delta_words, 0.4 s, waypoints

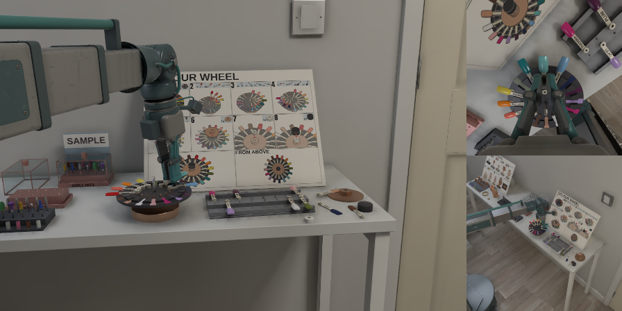R -131 253 835, 8 99 11, 80 0 -60, 6. Base. Camera 323, 0 25 97, 100 1 0

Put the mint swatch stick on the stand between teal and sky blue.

R down 7 ccw 1 open 7
